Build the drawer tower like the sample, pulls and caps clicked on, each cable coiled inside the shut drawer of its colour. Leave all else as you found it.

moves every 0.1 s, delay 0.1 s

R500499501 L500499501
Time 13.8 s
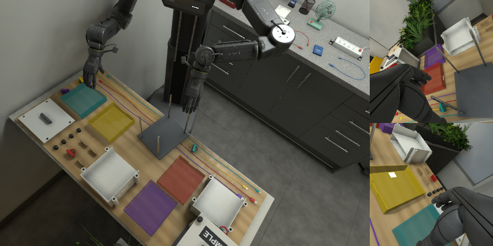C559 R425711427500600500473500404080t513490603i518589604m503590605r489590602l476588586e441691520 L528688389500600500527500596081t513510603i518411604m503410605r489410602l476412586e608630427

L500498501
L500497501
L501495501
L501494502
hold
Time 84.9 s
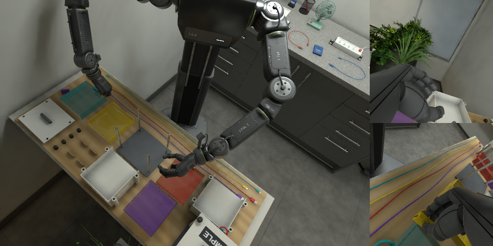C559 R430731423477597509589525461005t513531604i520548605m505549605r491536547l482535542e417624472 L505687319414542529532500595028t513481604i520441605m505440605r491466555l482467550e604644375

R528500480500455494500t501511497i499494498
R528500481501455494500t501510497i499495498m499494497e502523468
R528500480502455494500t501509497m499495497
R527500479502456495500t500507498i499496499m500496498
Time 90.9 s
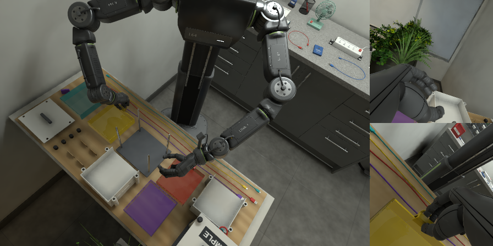C559 R453734406507599490563504578006t513529604i520548605m506549605r492535549l482535545e422645447 L505687319414542529532500595028t513481604i520441605m505440605r491466555l482467550e604644375

Rt500505498m499497498
R501500501t500504499i499498499m499498499r500500501
Rt500503499l500499501
Rt500505498m500498499r500500502l500499502
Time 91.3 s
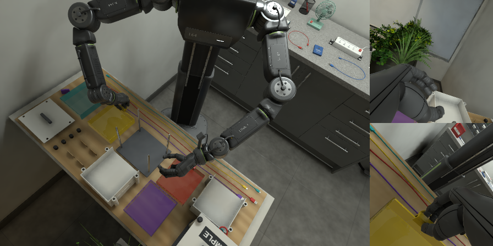C559 R453734406507599490563504578007t513529604i520549605m505548605r492535549l482535545e422645447 L505687319414542530532500595028t513481604i520441605m505440605r491466555l482467550e604644375

Rt500507498i499496499m500497499l500500501
Rt501508498r500500499l500500499
Rt501511497i499494498m500495498r500500498
Rl500501498
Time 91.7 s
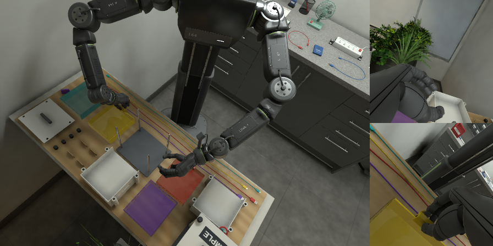C559 R453734406507599490563504578006t513530604i520549605m505548605r492535550l482534545e422645447 L505687319414542530532500595028t513481604i520441605m505440605r491466555l482467550e604644375

R501500500500500501500t500509497i499495498r500501498
R502502500501500502500t500507498i500496499m500496498
R502503499503500504500t500506498i500497499m500497498
R502504499504500505500t500505499m500497499
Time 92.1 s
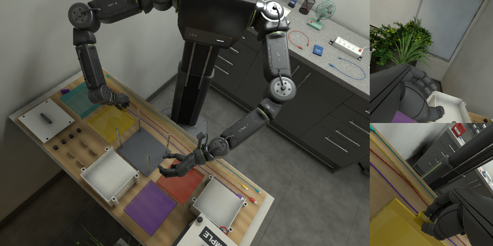C559 R453735406506599490563504578006t513530604i520548605m505548605r492536548l481535544e422645446 L505687319414542529532500595028t513481604i520441605m505440605r491466555l482467550e604644375

R503504498505500507500t500504499i499497499m500498499r500499501l501499501
R503504499506500508500r500499502e506503484
R504503499507500509500t500504499i499498499l501499502e507503481
R503503499506500508500r500500502e507502482
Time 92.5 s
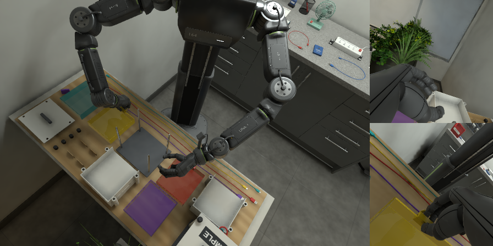C559 R453736405499600496562504578007t513529605i520549605m506549605r492535549l482534544e424647442 L505687319414542529532500595028t513481604i520441605m505440605r491466555l482467550e604644375

R503502498504500506500t500503499l500500502
R503501499t500504499
R503501500500500500500t500506498i500497499e502498493
R502501501498500497500t500507498m499497499l500500499e500496496
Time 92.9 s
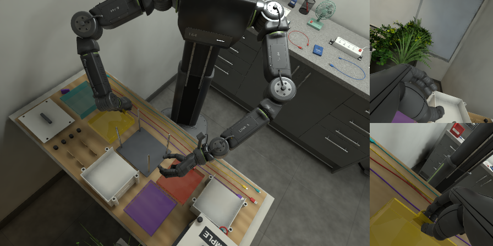C559 R454737405491600502562504578007t513529605i520549605m506549605r492535551l482534546e426647438 L505687319414542529532500595028t513481604i520441605m505440605r491466555l482467550e604644375

R501501501496500495500r500500499e498495500
R500502501495500494500t501508497i499496499m499496498r500500498l500500498
R500502502495500495500t501508498
R500501502496500496500r500501498l500501499
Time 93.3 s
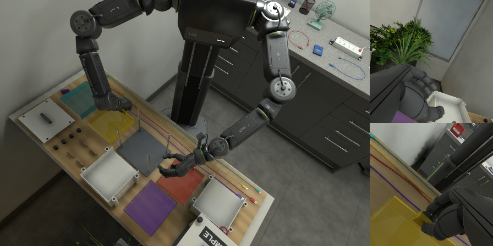C559 R454738405497600498562504578006t513530604i520548605m505549605r492535550l482534545e425646439 L505687319414542530532500595028t513481604i520441605m505440605r491466555l482467550e604644375

Rt501509498i499495499m500495498l500501499
Rt501509497i500496499l500501499
Rt501508497i500497499m500496498
Rt501506498i500498499m500497499
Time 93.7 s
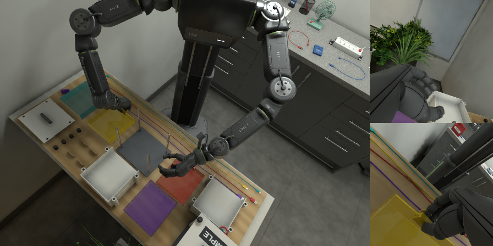C559 R454739405500600495562504578006t512530605i520548605m505548605r492536548l482535544e425645440 L506687319414542529532500595028t513481604i520441605m505440605r491466555l482467550e604644375

Rt500504499m500498499r500499501l501499501
hold
Rt501506499m500497499r500499502
R501500501t501506498l500500501
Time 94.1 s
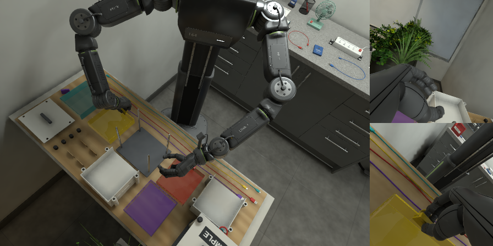C559 R454739405500600495562504578006t512529605i520548605m505549605r492535549l482534545e425645440 L505687319414542530532500595028t513481604i520441605m505440605r491466555l482467550e604644375

hold
Rt501505499
Rt501504499
R502500500t501506498m500497498
Rt501506498
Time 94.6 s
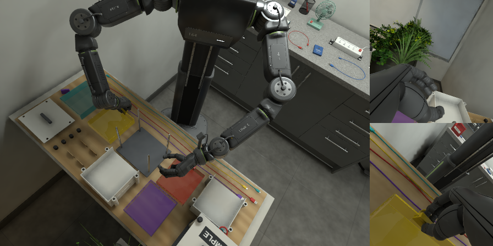C559 R454739405500600495562504578006t512529605i520548605m505549605r492535550l482534545e425646440 L506687319414542529532500595028t513481604i520441605m505440605r491466555l482467550e604644375

Rt501505499
Rt501508498i499497499m500496499
Rt501510497i499496499m500495498r499501499l500500499
Rr499501498
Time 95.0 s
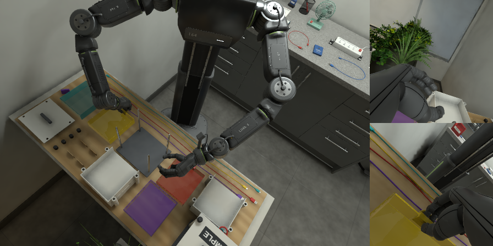C559 R454739405500600495562504578006t513529604i520548605m505548605r492535550l482534545e425646439 L505687319414542530532500595028t513481604i520441605m505440605r491466555l482467550e604644375

Rt500508498m499496498l500501498
Rt500506498i499497499
Rt500505499m499497499l501500500
Rt500504499i500498500m500498499r500500501l501499501
